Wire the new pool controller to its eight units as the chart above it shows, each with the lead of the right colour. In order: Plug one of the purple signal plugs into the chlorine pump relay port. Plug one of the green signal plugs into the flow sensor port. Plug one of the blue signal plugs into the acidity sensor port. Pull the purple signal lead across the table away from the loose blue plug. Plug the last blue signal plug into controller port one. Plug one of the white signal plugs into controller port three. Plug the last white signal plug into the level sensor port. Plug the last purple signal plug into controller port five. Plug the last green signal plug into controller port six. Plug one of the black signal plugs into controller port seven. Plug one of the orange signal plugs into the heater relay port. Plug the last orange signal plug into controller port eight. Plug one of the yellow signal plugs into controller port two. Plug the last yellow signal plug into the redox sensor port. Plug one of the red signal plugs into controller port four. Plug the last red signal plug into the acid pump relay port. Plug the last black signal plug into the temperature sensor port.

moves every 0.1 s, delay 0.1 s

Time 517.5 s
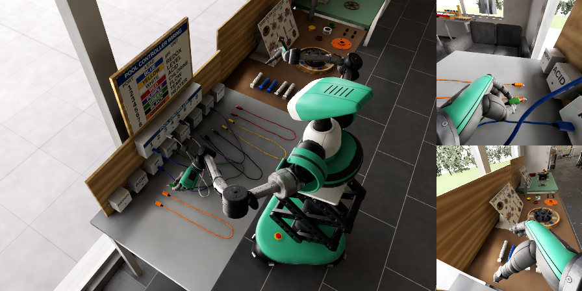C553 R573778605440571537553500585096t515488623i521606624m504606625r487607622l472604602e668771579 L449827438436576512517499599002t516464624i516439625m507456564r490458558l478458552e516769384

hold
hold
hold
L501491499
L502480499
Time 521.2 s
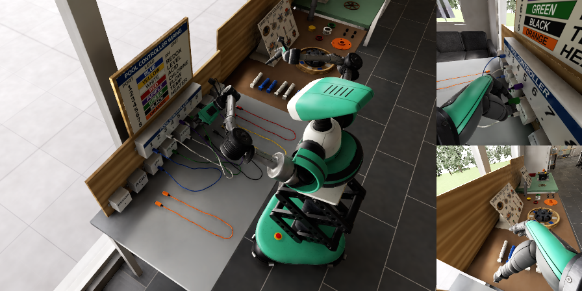C553 R573778605440571537553500585096t515488623i521606624m504606625r487607622l472604602e668770579 L473789508445576535555500584002t516464624i516439625m507455564r489457557l478458551e517742429

L499500501499500497500
L498499503498499495500
L497499505497498494500
L497499505497498494500
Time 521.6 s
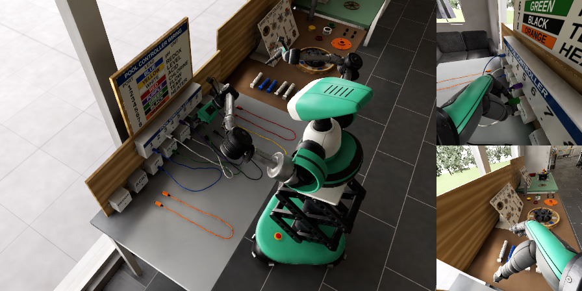C553 R573777605440571537553500585096t515488623i521606624m504606625r487607622l472604602e668770579 L472789508449579533554499584002t516464624i516439625m507455564r489457557l478458551e517742430

L498500504498499495500
L499500503499499497500
hold
hold
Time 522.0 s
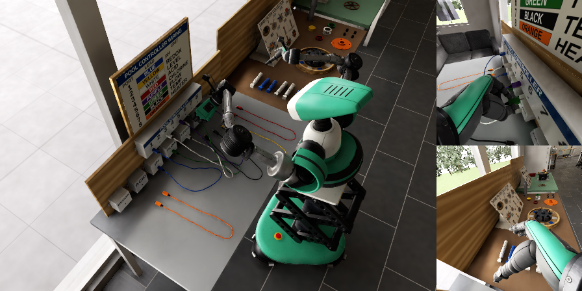C553 R573778605440571537553500585096t515488623i521606624m504606625r487607622l472604602e668770579 L471790510453583530552498586002t516464624i516439625m507455564r489457557l478458551e518743433

L500499500
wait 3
L498500501499500500500
L496499503499499500500
L496499503
